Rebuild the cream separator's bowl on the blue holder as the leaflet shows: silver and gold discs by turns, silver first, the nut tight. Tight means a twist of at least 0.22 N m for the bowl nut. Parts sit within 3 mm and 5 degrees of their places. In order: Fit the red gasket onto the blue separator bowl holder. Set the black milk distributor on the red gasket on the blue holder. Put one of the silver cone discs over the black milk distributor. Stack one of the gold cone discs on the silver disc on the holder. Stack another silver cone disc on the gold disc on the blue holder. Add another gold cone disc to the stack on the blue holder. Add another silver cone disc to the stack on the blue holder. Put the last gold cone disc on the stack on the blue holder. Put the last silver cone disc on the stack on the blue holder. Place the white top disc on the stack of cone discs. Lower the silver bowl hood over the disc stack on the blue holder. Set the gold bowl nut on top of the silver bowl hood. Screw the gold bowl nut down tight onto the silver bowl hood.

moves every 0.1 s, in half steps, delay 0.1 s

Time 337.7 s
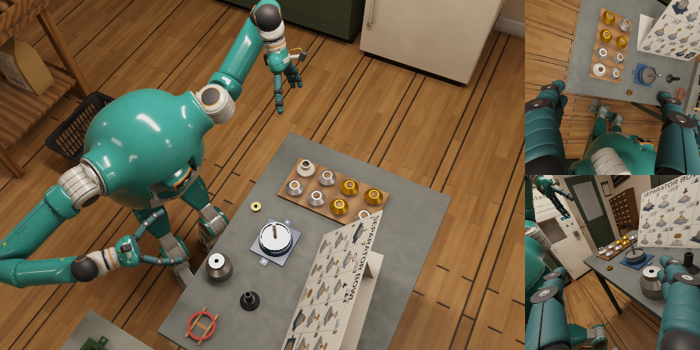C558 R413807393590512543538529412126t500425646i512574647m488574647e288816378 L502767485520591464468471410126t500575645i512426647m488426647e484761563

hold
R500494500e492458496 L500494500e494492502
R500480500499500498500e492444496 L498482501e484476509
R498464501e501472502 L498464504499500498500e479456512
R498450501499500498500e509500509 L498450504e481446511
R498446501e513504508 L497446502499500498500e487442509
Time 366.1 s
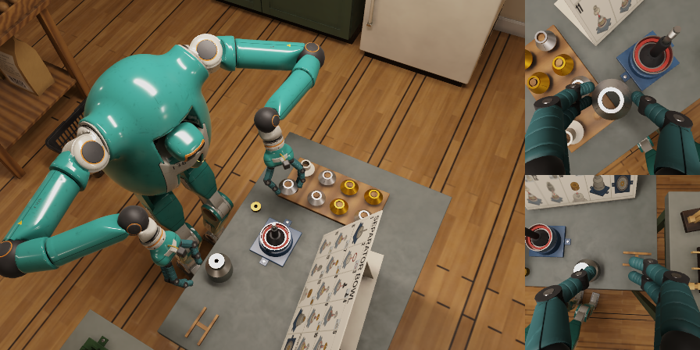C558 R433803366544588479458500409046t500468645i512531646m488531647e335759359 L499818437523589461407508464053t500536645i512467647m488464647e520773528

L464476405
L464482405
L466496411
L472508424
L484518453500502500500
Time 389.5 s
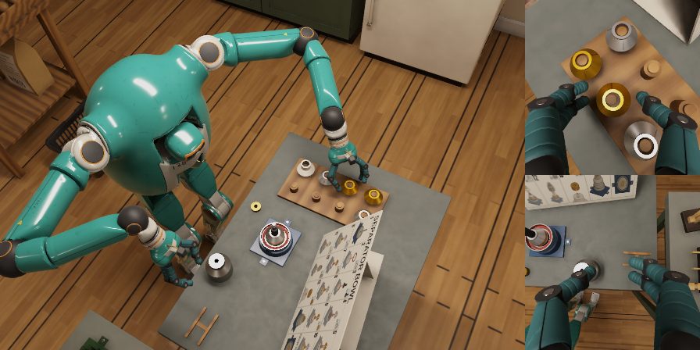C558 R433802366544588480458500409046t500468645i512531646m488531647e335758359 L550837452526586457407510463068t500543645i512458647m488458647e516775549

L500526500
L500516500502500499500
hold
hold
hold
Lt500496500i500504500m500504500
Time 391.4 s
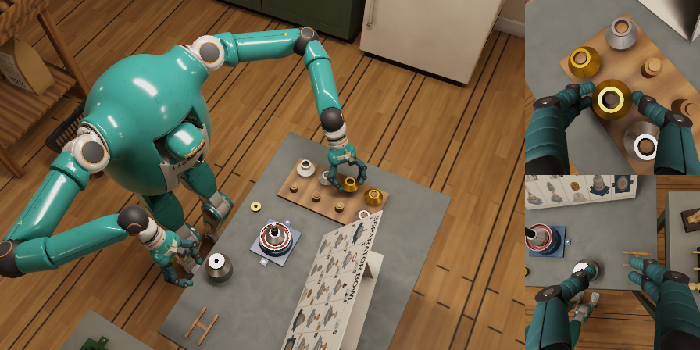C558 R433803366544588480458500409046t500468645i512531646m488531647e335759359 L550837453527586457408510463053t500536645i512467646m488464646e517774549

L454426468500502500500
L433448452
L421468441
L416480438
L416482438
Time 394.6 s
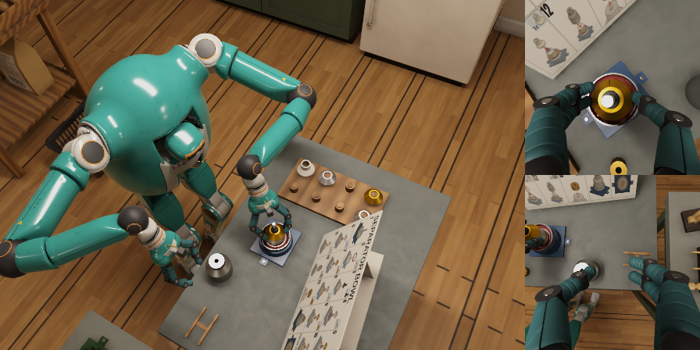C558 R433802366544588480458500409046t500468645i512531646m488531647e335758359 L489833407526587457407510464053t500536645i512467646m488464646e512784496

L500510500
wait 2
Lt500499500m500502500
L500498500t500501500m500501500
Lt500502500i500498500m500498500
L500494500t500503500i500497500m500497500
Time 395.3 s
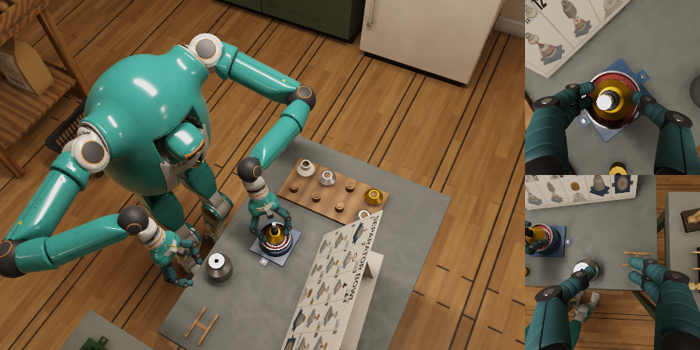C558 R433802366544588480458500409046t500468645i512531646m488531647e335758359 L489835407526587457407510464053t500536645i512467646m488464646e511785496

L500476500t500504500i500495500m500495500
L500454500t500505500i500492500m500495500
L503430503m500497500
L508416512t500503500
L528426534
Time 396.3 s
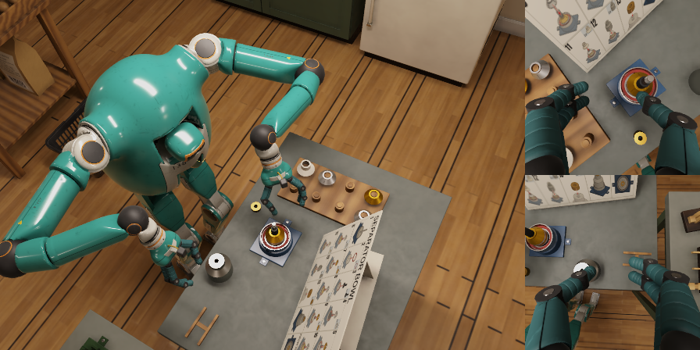C558 R433803366544588480458500409046t500468645i512531646m488531647e335758359 L501816423526587457407510464067t500543645i512459646m488458646e519773514

L564516579503500500500
L564516579
L564516579
L563518578
L562526576501498502500e480472585
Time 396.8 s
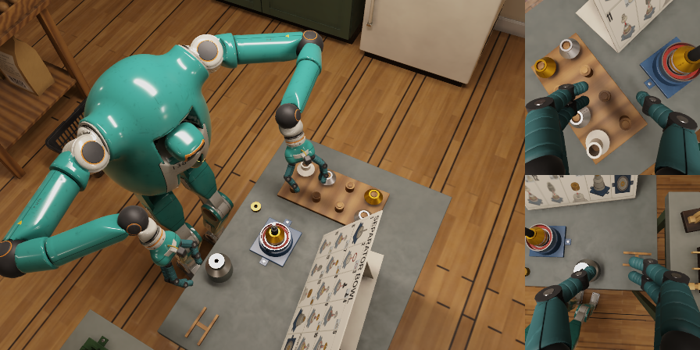C558 R433802366544588480458500409046t500468645i512531646m488531647e335758359 L518820445525587459407510464067t500543645i512459646m488458646e519770541

L559534573e477474575
L546548558e482490552
L532556541
L515552521
L508530506
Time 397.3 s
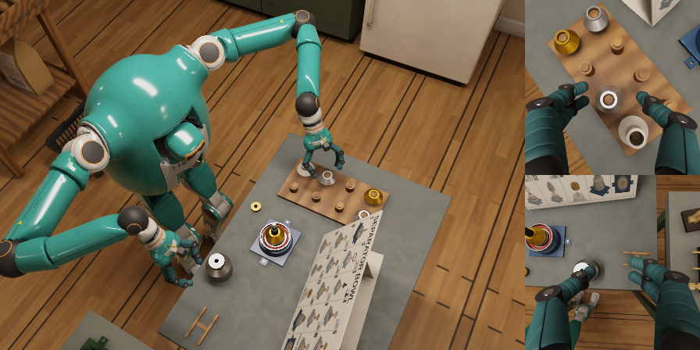C558 R433803366544588480458500409046t500468645i512531646m488531647e335759359 L531831462525588459407509464067t500543645i512459646m488458646e514766558

L500518500
L500510500
hold
L500502500
hold
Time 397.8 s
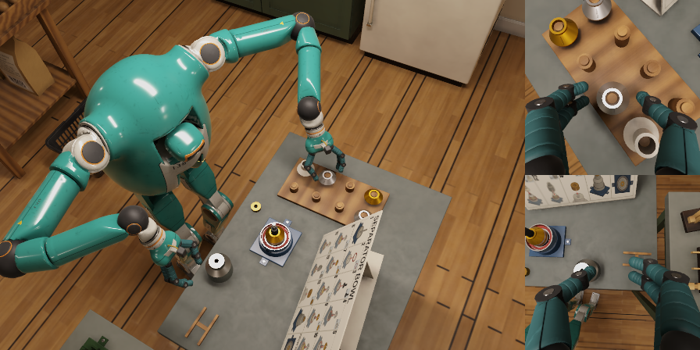C558 R433802366544588480458500409046t500468645i512531646m488531647e335758359 L532836463525588459407510464067t500543645i512459646m488458646e514768559

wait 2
L500518500501500502500
L502534499
L503536500
L501528502
L500516500
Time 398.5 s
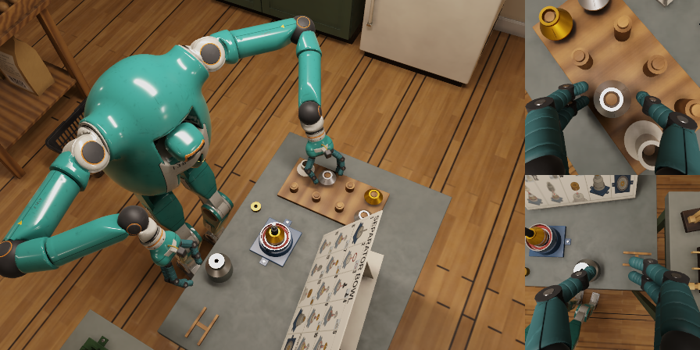C558 R433803366544588480458500409046t500468645i512531646m488531647e335759359 L532841462524588460407509464067t500543645i512459646m488458646e514771558

hold
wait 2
Lt500495500i500505501m500505500
hold
Lt500495500i500505500m500505500
Lt500495500i500505500m500505500
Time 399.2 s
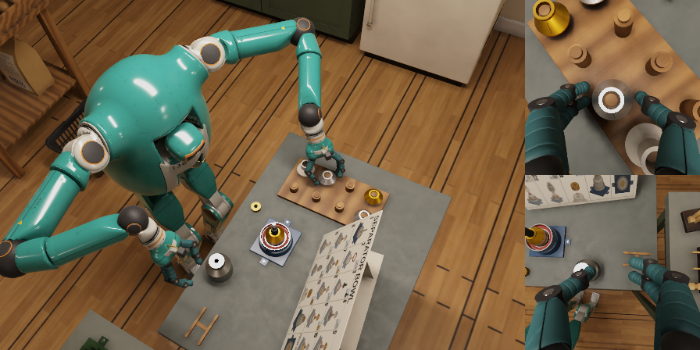C558 R433802366544588480458500409046t500468645i512531646m488531647e335758359 L532843462525588460407509464062t500540646i512461647m488461646e514773557

Lt500495500i500505500m500505500
Lt500497500i500502500m500502500
Li500501500m500502500
Lt500496500i500502500m500504500
L500492500
L500480500t500496499
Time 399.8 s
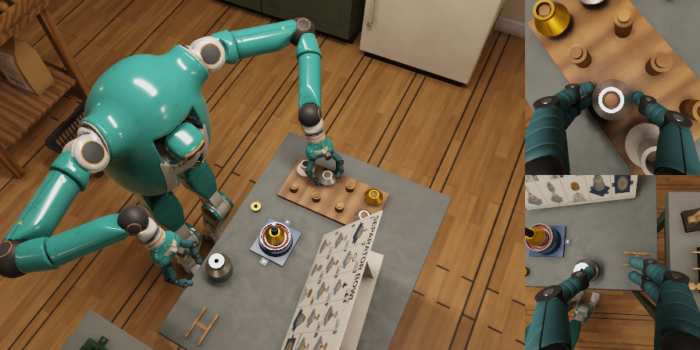C558 R433802366544588480458500409046t500468645i512531646m488531647e335758359 L532843463525588460407509464053t500536646i512467647m488464647e514772557

L500460500m500505499
L500438500
L492424491500502500500m500506499
L478420474
L461434451
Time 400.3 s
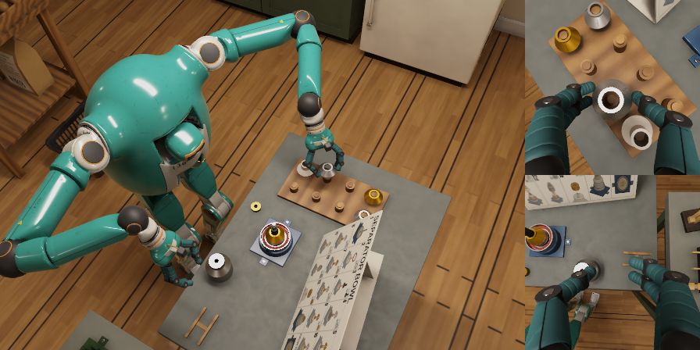C558 R433802366544588479458500409046t500468645i512531646m488531647e335758359 L531829461525588460407509464052t500536645i512468647m488464647e514766558

L447456435
L439472426
L437478422e520518407
L437482420e515514401
L437482420
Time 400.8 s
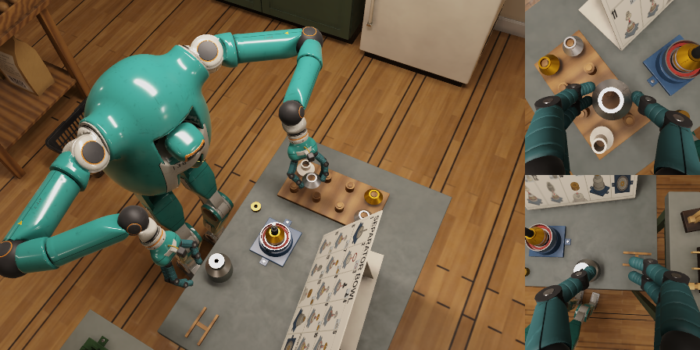C558 R433802366544588479458500409046t500468645i512531646m488531647e336759359 L516818442524588460407509464052t500536645i512468647m488464647e519768541

L437482422
L437484422
L436484421
L436486421
L437496422
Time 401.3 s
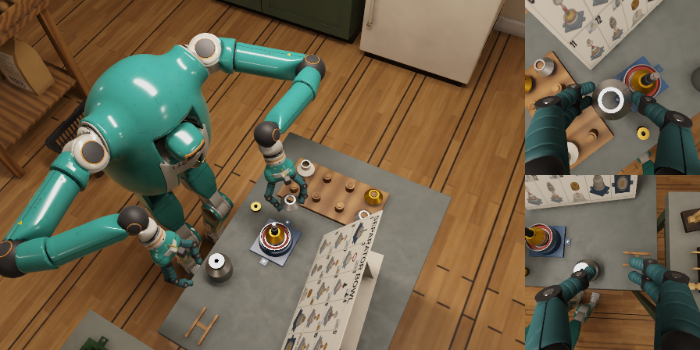C558 R433802366544588479458500409046t500468645i512531646m488531647e335759359 L499814421525588460407509464052t500536645i512468647m488464647e519771513

L442510429
L456530448
L479552476
L495556494
L500542500
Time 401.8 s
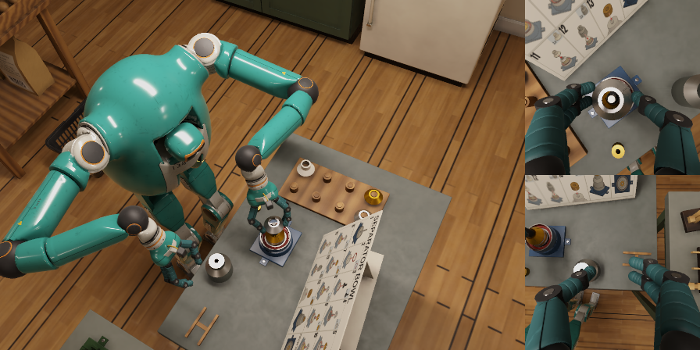C558 R433803365544588480458500409046t500468645i512531646m488531647e335758359 L489822407525588460407510464052t500536645i512468647m488464647e513775494

L500524500
L500514500
L500508500
hold
hold
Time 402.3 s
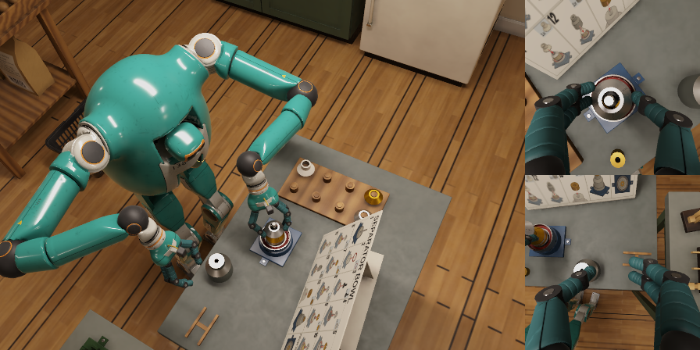C558 R433802366544588480458500409046t500468645i512531646m488531647e335758359 L489827407525588459407509464052t500536645i512468647m488464647e512779494

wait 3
L500506500
L502514499502500499500
L500520500
L500524500
L499526498
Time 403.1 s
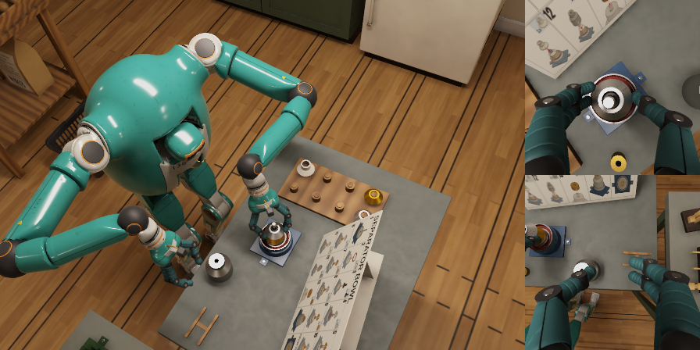C558 R433802366544588480458500409046t500468645i512531646m488531647e335758359 L489830407525588460407510464052t500536645i512468647m488464647e512780494

L499524498
L500514500
hold
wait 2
Lt500498500m500503500
L500498500t500501500m500501500
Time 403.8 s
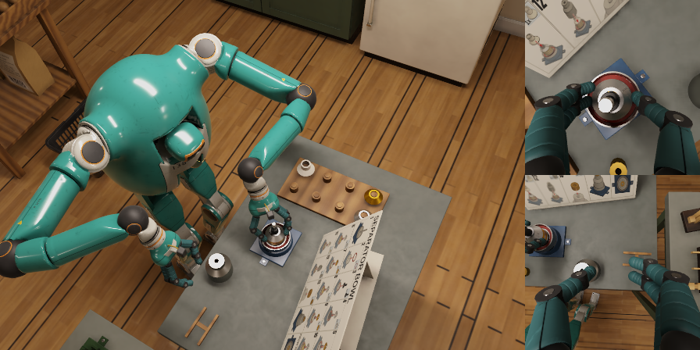C558 R433802366544588480458500409046t500468645i512531646m488531647e335758359 L489834407525588460407510464053t500536645i512468647m488464647e511783495

Lt500502500i500498500m500498500
L500492500t500503500i500497500m500497500
L500474500t500504500i500495500m500496500
L500452500t500506500i500491500m500494500
L507428502m500497500
L521416509t500503500m500498500
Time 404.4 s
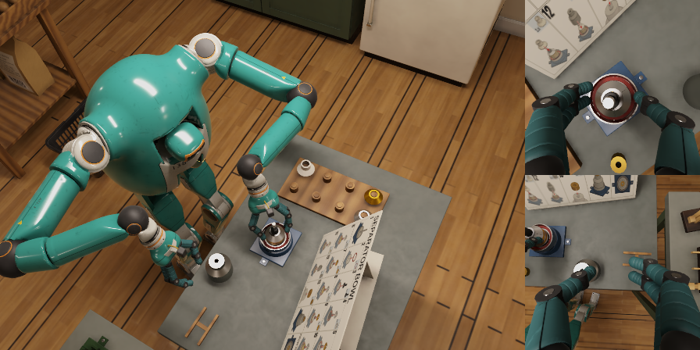C558 R433802366544588480458500409046t500468645i512531646m488531647e335758359 L489828407525588460407510464061t500540645i512464647m488460647e512780494

L551434523
L578466536500500500500
L593494542499500498500
L597508541496500498500
L597514541
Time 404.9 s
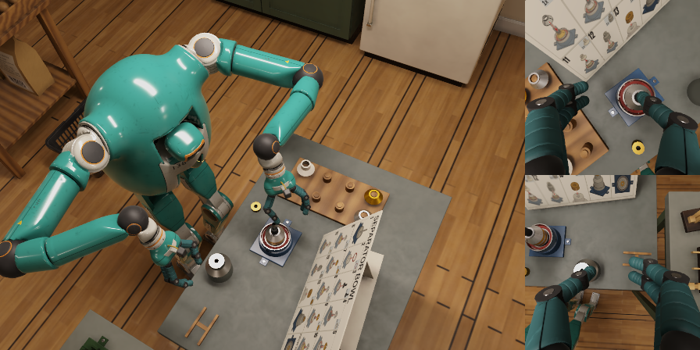C558 R433803366544588480458500409046t500468645i512531646m488531647e335758359 L504815414526588459407510464068t500544645i512458647m488458647e518771506

L596514542496500498500
L599514542
L597514543497500497500
L597512543
L597514543497500500500
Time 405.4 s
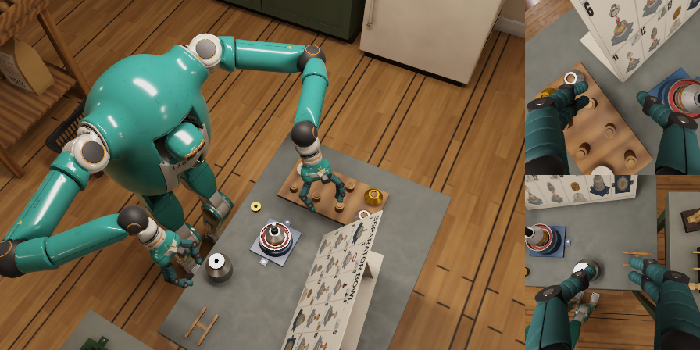C558 R433802366544588480458500409046t500468645i512531646m488531647e335758359 L530819426527586457407511464068t500544645i512458647m488458647e520771525

L599514542496498498500
L597514541
L595520540497500497500
L590530539496500498500
L574548534
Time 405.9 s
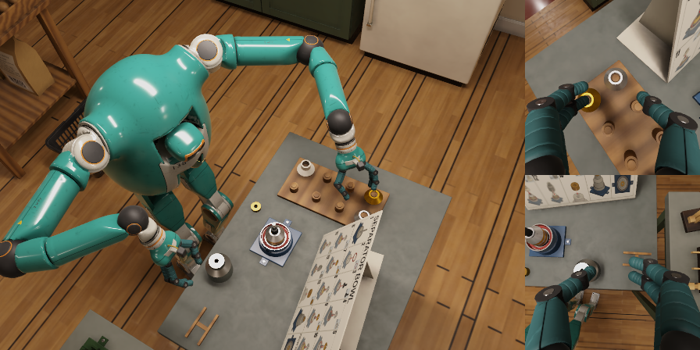C558 R433802366544588480458500409046t500468645i512531646m488531647e335758359 L556823437528585455408511463068t500544645i512458647m488458647e520771535

L555556524497500497500
L529552512
L508536504
L500520500
L500510500
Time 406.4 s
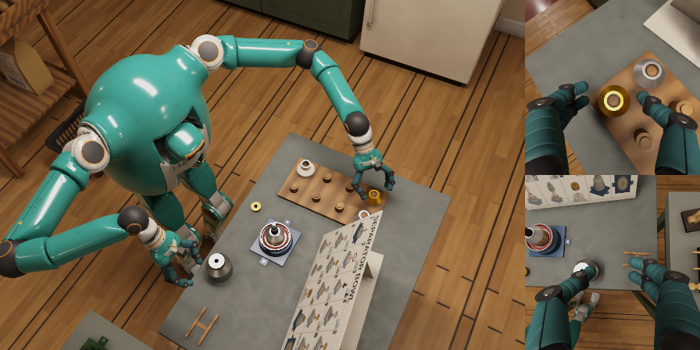C558 R433802366544588480458500409046t500468645i512531646m488531647e335758359 L568835443528584453407511464068t500544645i512458647m488458647e519777536

L500506500
hold
hold
hold
hold
L498516501498500501500
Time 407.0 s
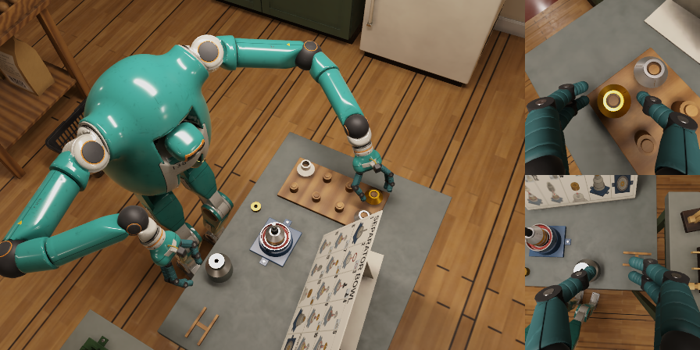C558 R433802366544588480458500409046t500468645i512531646m488531647e335758359 L568836443529584454408511463068t500544645i512458647m488458647e518778536

L497530503
L497536503
L500526500
L500516500
L500506500
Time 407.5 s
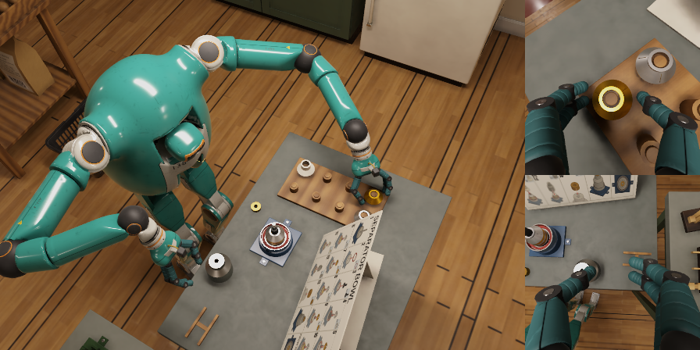C558 R433802366544588480458500409046t500468645i512531646m488531647e335758359 L568843443528584453408511463068t500544645i512458647m488458647e518781535

hold
hold
L500498500t500496500i500504500m500504500
Lt500495500i500505500m500505500
Lt500495500i500505500
Lt500495500i500505500m500505500
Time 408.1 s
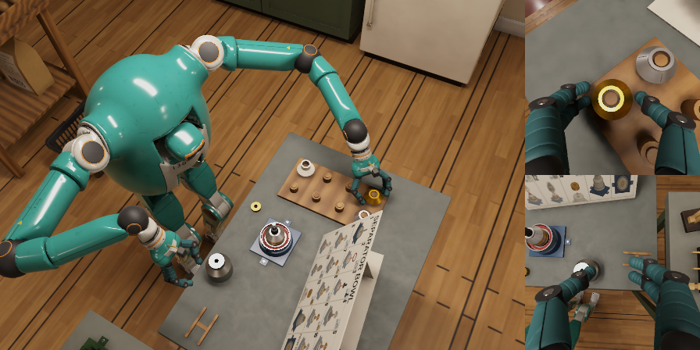C558 R433802366544588480458500409046t500468645i512531646m488531647e335758359 L568844443528584453408511463063t500541645i512461647m488461647e518781535

Lt500495500i500505500m500505500
Lt500499500i500501500m500501500
Lt500497500i500502500m500502500
hold
Lt500496499i500502499m500504499
hold
L500498500i500502499m500505499
L500486500t500497500i500501500
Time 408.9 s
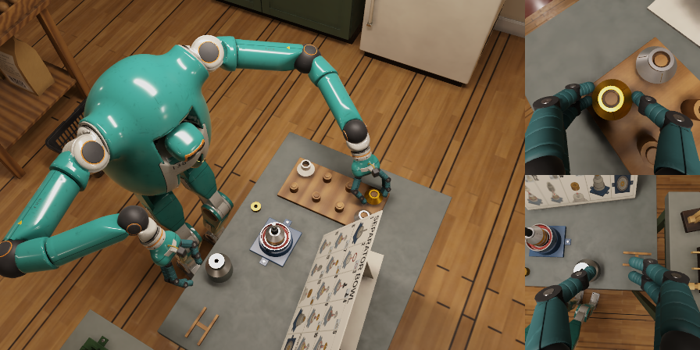C558 R433802366544588480458500409046t500468645i512531646m488531647e335758359 L568843443528584453408511463053t500536645i512467646m488464647e518781535

L500468500
L500444500
L494426500
L474420488
L449428477
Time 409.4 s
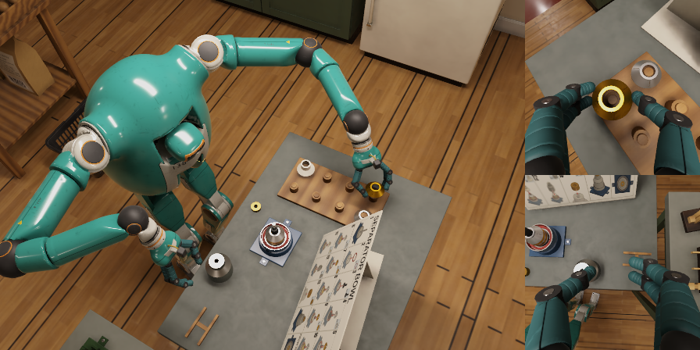C558 R433802366544588480458500409046t500468645i512531646m488531647e335758359 L568832443528583453408511463053t500536646i512468646m488464647e519776537

L426448468
L411468460
L403484457
L403486457
L404486458
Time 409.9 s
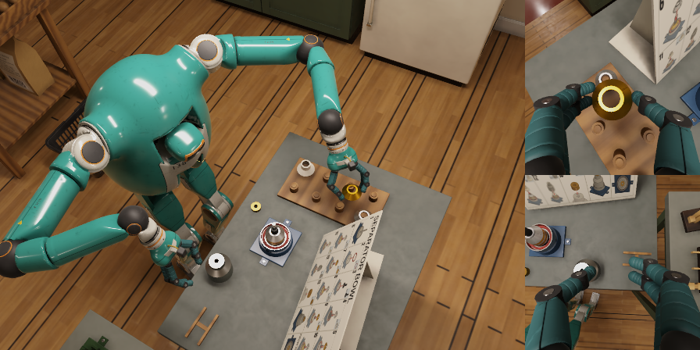C558 R433803366544588480458500409046t500468645i512531646m488531647e335758359 L545819433529583453408511463053t500536646i512468646m488464647e520771535

L401486458
L403486457
L404486458
L404486458
L401486458
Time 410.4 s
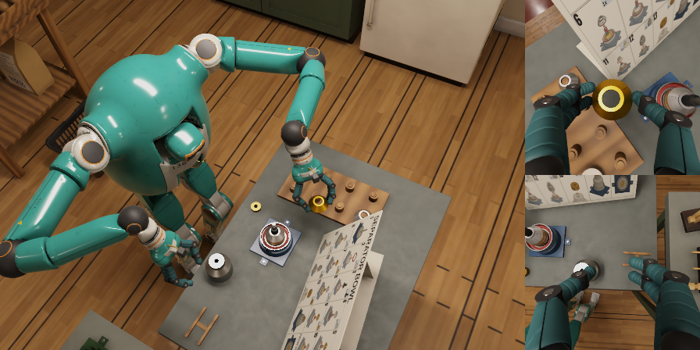C558 R433802366544588480458500409046t500468645i512531646m488531647e335758359 L519816421529583453408511463053t500536646i512468646m488464647e520773522

L403488457501500502500
L404490458
L407500458
L416514463
L447538477
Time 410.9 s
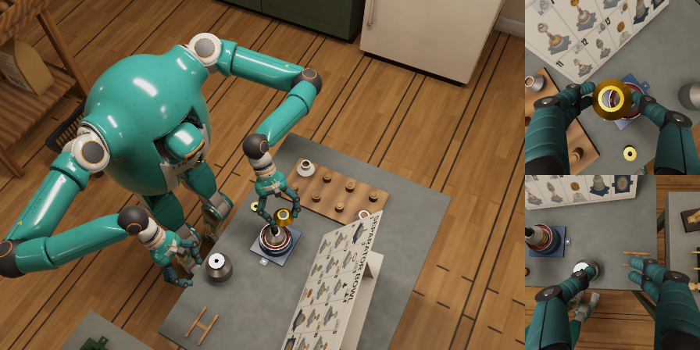C558 R433802366544588479458500409046t500468645i512531646m488531647e335758359 L494814409528584453408511463053t500536646i512468646m488464647e516774502

L477560491
L496556498
L500536500
L500520500
L499510498
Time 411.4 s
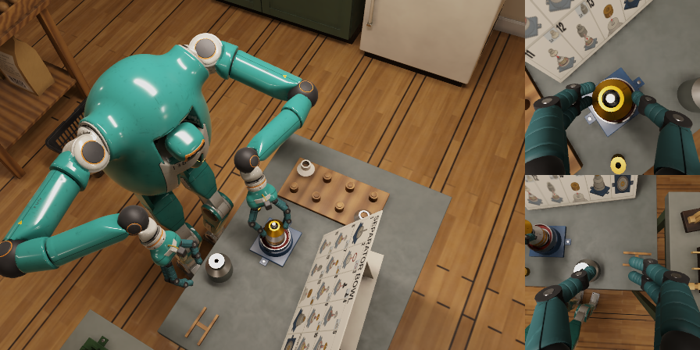C558 R433802366544588480458500409046t500468645i512531646m488531647e335758359 L489826407528584453408511463053t500536646i512468646m488464647e513781497

L500504500
hold
hold
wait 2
L498506501497500500500
L498514501
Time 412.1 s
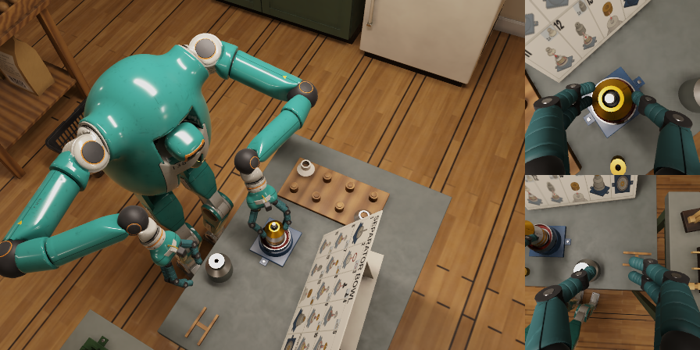C558 R433802366544588480458500409046t500468645i512531646m488531647e335758359 L489827407528584453408511463053t500536646i512468646m488464647e513782497

L500518500
L500518500
L500520500
L500520500
L500514500
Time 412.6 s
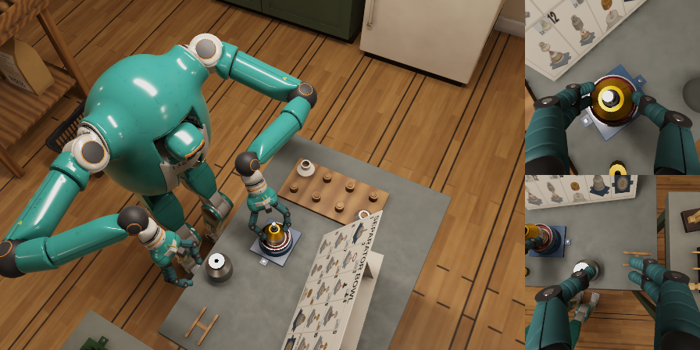C558 R433802366544588480458500409046t500468645i512531646m488531647e335758359 L489831408528583452408510463053t500536646i512468646m488464647e512785498

hold
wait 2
L500498500t500498500m500502500
Lt500501500m500501500
L500496500t500502500i500498500m500498500
L500492500t500503500i500497500m500497500
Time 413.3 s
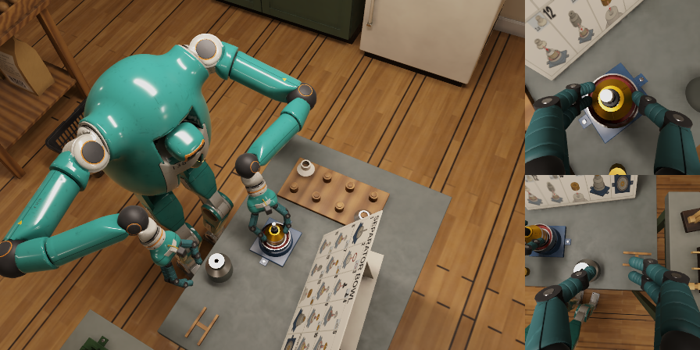C558 R433802366544588480458500409046t500468645i512531646m488531647e335758359 L489833408528583452408510463053t500536646i512468646m488464647e512786498

L500476500t500504500i500495500m500496500
L503458500t500505500i500492500m500494500
L510432502m500497500
L521420506t500503500i500494501m500498500
L550440513
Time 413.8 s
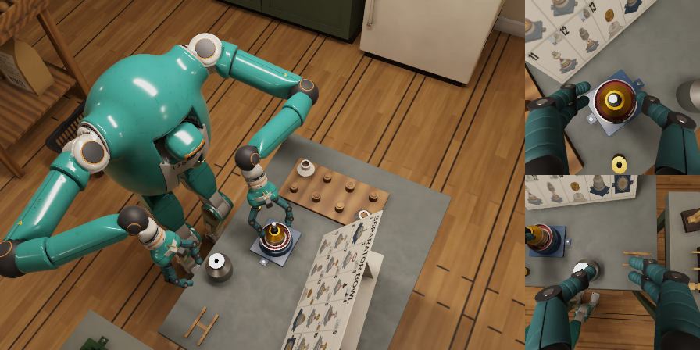C558 R433802366544588480458500409046t500468645i512531646m488531647e335758359 L490821408529583452408510463066t500542646i512460646m488458647e513781498

L581472518
L598496522
L598510522
L598516522499500498500
L598516522
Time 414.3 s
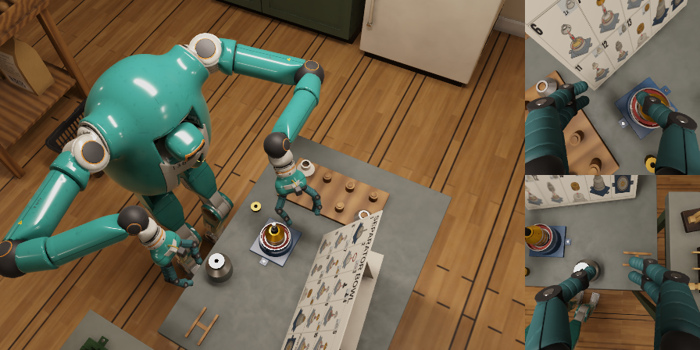C558 R433803366544588480458500409046t500468645i512531646m488531647e335758359 L512817413528583452408510463068t500543646i512458647m488458647e518774510

L599516524
L599516524
L599516524
L598516522
L595526522
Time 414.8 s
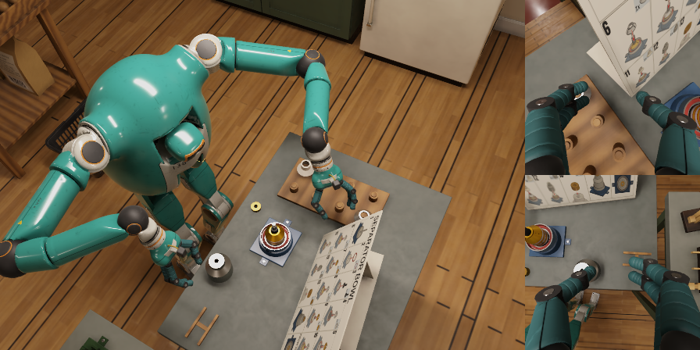C558 R433802366544588480458500409046t500468645i512531646m488531647e335758359 L536821419528583452408510463068t500543646i512458647m488458647e520774521

L588536520500500497500
L571548516
L549556511
L524548506
L507530502
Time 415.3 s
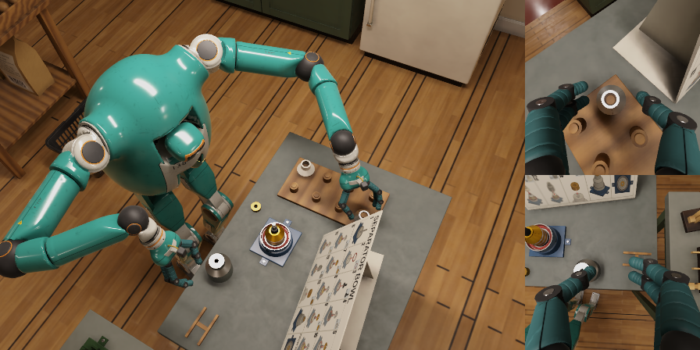C558 R433803366544588480458500409046t500468645i512531646m488531647e335758359 L557833424529583452408511463068t500543646i512458647m488458647e519778523

L500518500
L500512500
hold
hold
hold
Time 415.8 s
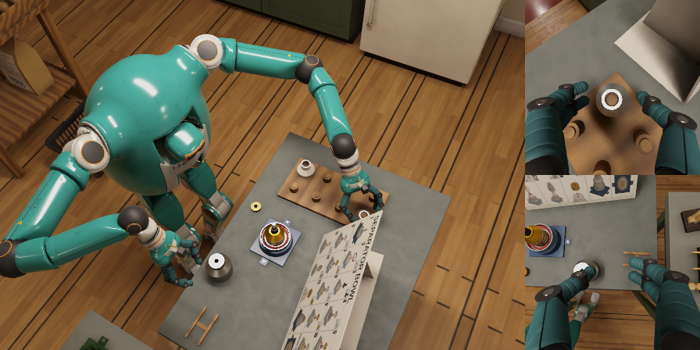C558 R433802366544588480458500409046t500468645i512531646m488531647e335758359 L558836424529583452408511463068t500543646i512458647m488458647e518780523

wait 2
L500516500
L503530500
L503536500
L501528502
L500516500
L500504500500498500500
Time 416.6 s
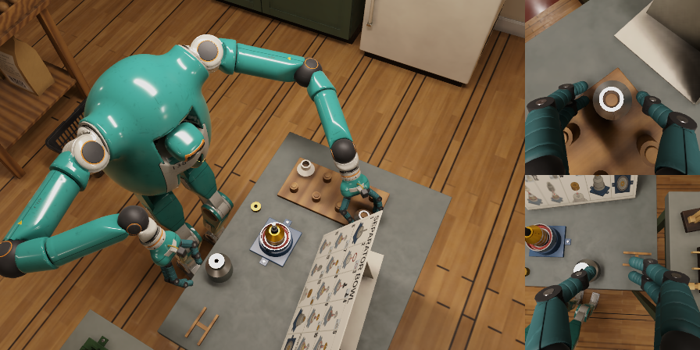C558 R433803366544588480458500409046t500468645i512531646m488531647e335758359 L558843424529583452408511463068t500543646i512458647m488458647e518783522

L500500500
hold
Lt500496500i500504500m500504500
Lt500495500i500510500m500505500
Lt500495500i500505500m500505500
Lt500495500i500505500m500505500
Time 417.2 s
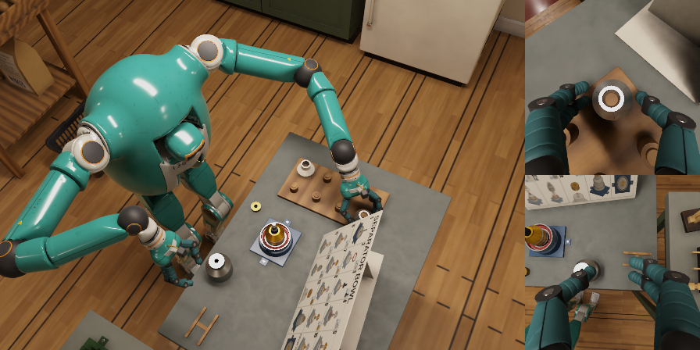C558 R433802366544588480458500409046t500468645i512531646m488531647e335758359 L558843425530583452408511463063t500540646i512461647m488461647e518784522

Lt500495500i500503500m500505500
Lt500498500m500502500
Lt500497499i500503499m500502499
Lt500496499i500503499m500504499
L500498500
L500486500i500502500
L500470500
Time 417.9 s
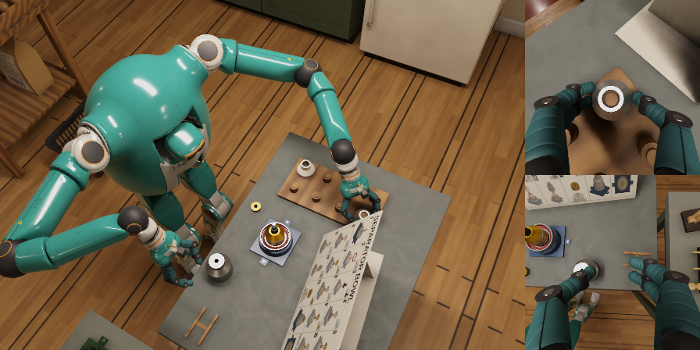C558 R433802366544588480458500409046t500468645i512531646m488531647e335758359 L558843425530583452408511463053t500536645i512468646m488464646e518784522

L500446500
L494428500
L474420501
L449426501
L423446502
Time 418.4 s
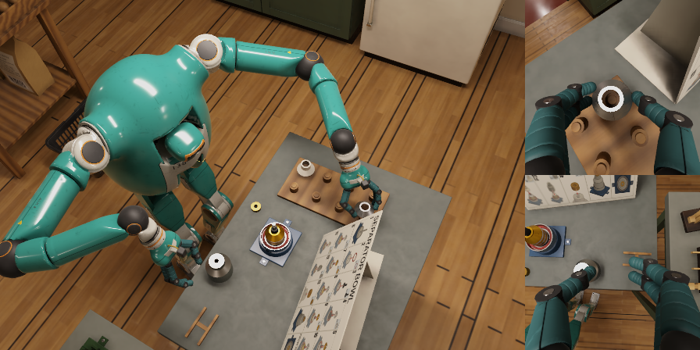C558 R433802366544588480458500409046t500468645i512531646m488531647e335758359 L556828425530583452408511462052t500536645i512470646m488464646e519776524

L405470499
L400482493
L398482485
L398482476
L402482471e499494456
